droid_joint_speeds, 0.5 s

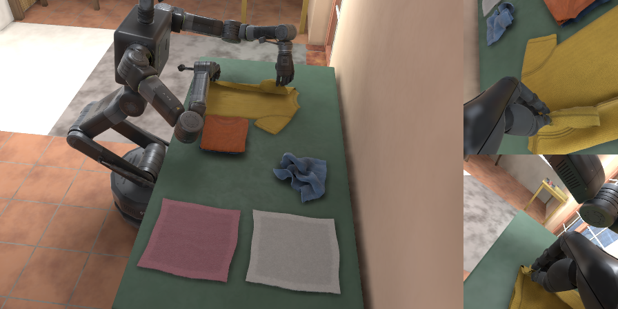R joints 70 35 -75 134 66 -48 6, 293 64 848, 1 33 -94, 2 94 33, 0, tips 15 37 125, 22 50 126, 4 49 126, -12 47 122, -28 49 109. L joints 87 7 -51 52 72 -93 -43, 620 37 881, -4 22 -97, -15 96 23, 0, tips 16 -40 125, 22 -53 127, 3 -48 124, -12 -47 122, -28 -49 109. Torso joints 189. Base. Camera 600 -1527 1878, -9 73 -68, 99 14 2

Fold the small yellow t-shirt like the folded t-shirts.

[-0.13, 0.18, -0.01, 0.02, 0.04, 0.22, -0.20, 1.00, 0.000, 0.000, 0.000, 0.000, 0.000, 0.000, 0.000, 0.000, 0.000, 0.000, 0.000, 0.000, 0.000, 0.000, 0.000, 0.01, -0.20, -0.10, -0.22, -0.09, 0.06, -0.06, 1.00, 0.000, 0.000, 0.000, 0.000, 0.000, 0.000, 0.000, 0.000, 0.000, 0.000, 0.000, 0.000, 0.000, 0.000, 0.000, 0.000, 0.000, 0.000, 0.000]
